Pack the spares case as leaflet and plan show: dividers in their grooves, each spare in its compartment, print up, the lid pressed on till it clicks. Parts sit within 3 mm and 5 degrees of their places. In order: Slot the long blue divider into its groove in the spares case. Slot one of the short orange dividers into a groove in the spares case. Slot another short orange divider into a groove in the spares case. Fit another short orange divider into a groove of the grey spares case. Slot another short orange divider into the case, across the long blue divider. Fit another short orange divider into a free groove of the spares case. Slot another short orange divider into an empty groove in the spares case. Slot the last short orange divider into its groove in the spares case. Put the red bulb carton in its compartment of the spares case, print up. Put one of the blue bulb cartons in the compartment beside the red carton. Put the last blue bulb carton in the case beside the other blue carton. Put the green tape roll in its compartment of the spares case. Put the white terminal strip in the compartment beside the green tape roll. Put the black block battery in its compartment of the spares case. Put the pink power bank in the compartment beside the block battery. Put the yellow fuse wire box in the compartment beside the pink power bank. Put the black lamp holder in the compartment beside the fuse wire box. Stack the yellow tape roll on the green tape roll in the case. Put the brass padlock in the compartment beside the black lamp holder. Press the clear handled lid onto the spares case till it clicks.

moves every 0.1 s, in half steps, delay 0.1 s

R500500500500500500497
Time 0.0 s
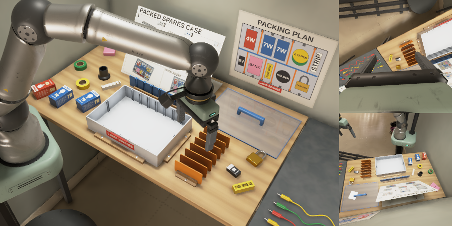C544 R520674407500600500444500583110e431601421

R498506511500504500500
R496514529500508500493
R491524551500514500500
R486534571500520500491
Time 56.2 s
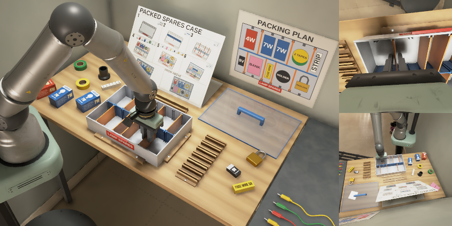C544 R484745465500600500417500556014e447610433

R500464500
R500448500
R481442512499486501504
R448446533500462503500e452468494
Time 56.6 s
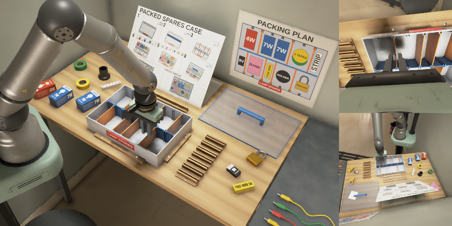C544 R484735465500600500417500555014e441606431

R420464552500442503505e456474503
R404486561499430504500e468482517
R395502567499424504505e483490525
R395504567499424504500e493494526
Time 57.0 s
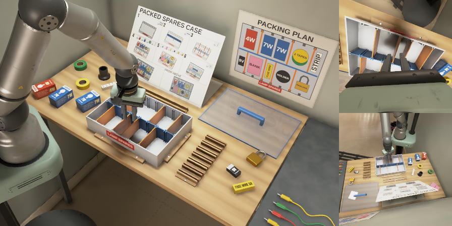C544 R463729479498600498400498505028e431600434

R395504567500424506505
R395506567500426506500
R395504567502426507505
R395504567502426507500
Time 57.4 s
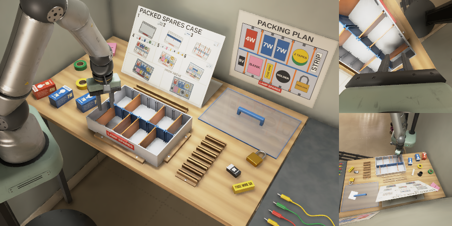C544 R442730492497600496410495456038e431599440

R397504565502426507505
R395504567502424507500
R398504567503426508505
R397504565503426508500e533538568
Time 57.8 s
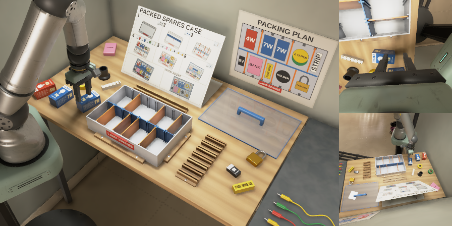C544 R419731507494600495450492414048e434602451

R395504567503426508505
R395504567506426508500
R395504567506426508505
R397504565505426510500
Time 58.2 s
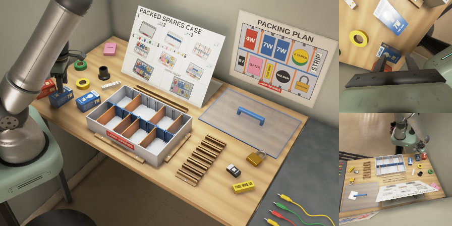C544 R396732522492599493506494400058e440611468

R401506564505430510504
R409510558506436508500
R431518543505452507500
R461526524503474503500
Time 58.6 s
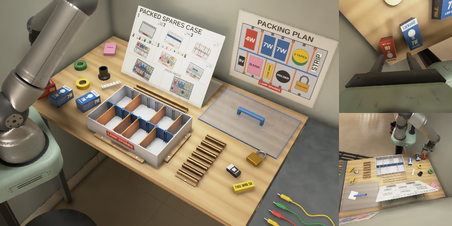C544 R374734536489599491557499418062e438626492

R485524511501490501500e498524526
hold
hold
R501500499
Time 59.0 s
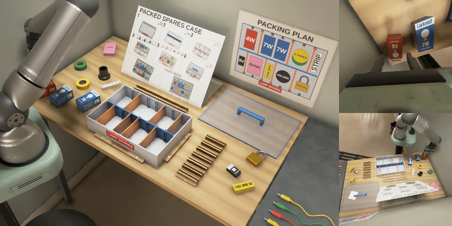C544 R372737537489599491561500421062e438629496

hold
R500510500
R500526500
R500536500
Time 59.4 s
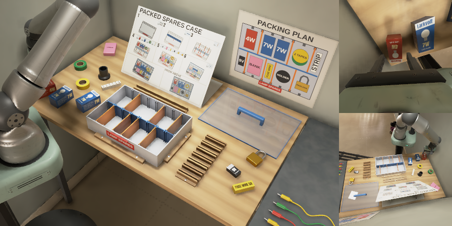C544 R372740537489599491561500420062e438631497

R500536500500502500500
R499526499500502500492
R500514500
R500504500500500500487
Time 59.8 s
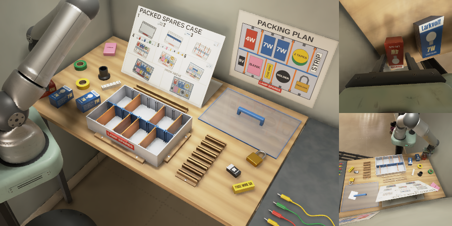C544 R372746537489599491560500420054e437633500

hold
hold
hold
R500492500
R500480500
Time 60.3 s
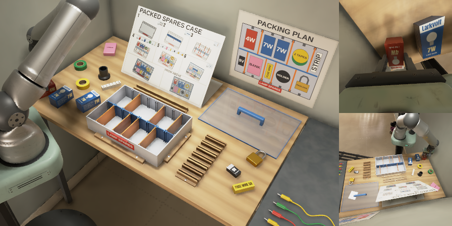C544 R372745537489599491560500420044e437633500

R500462500
R500442500
R511428497501510499500e508460456
R532422492498530496500
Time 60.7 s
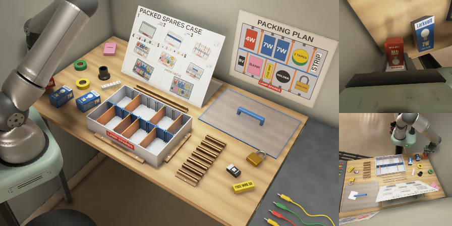C544 R372736537489599492559500419044e437629496

R553436486498548493500
R567468486498562490500
R576492483497572492500
R580500481498574493500
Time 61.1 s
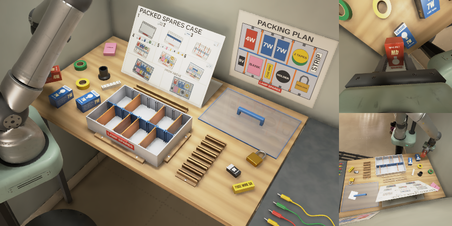C544 R385725534492600495523497403044e437616481

R581500479500574492500
R580500481501574493500
R579500482501574493500e484472455
R580500481501572493500
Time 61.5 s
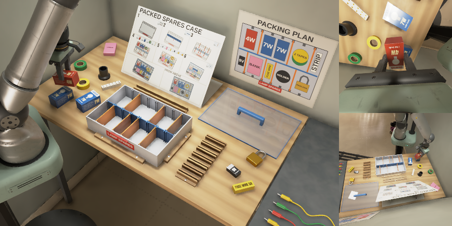C544 R402725530495600499466497406044e434608469

R580500481503572494500
R580500481504574496500
R580502481504574496500
R579502482506574497500
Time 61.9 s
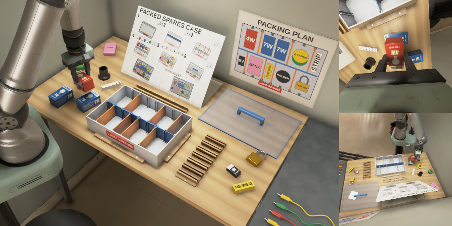C544 R422725525500600503416502445044e429602460

R579500482506572497500
R580500481507572498500
R580500481508574500500
R580500481507574501500
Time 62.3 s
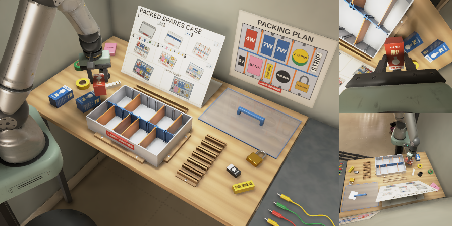C544 R440725521504600508400504499044e426600457

R577500481507572501500
R577504481508570500500
R563510484507558501500
R541518491504536501500
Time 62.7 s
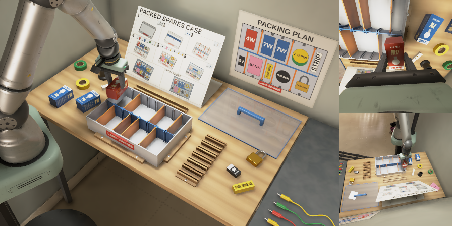C544 R456726517507599511413501549044e428600456

R521516495503518500500
hold
R500500500500502500500
R500500500
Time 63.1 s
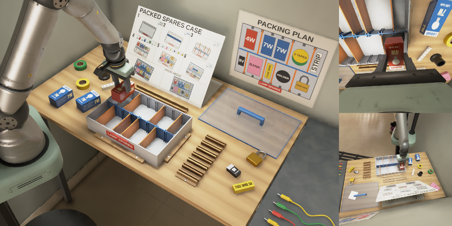C544 R459729516508599511417500556044e429601457

hold
R500510500
R500528500e519512512
R500548500e528522523
